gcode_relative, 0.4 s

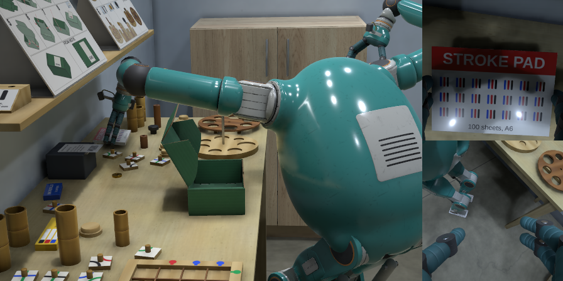R 310 -338 210, -1 57 -82, 94 28 18, 69, tips 0 -44 145, 12 42 147, -12 43 147. L 634 443 26, 14 28 -95, 87 -50 -2, 126, tips 0 80 142, 12 -79 144, -12 -80 143. Base. Camera -1380 1180 635, 84 -46 -29, -49 -87 -3

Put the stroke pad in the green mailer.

T2 G91 G1 X0.6 Y0.0 Z0.7 A0.4 B-0.3 C0.0 S126.1
T2 M100 (thumb) 0.0 3.7 -0.7
T2 M100 (index) 0.0 -3.0 -1.1
T2 M100 (middle) 0.0 -1.6 -1.1
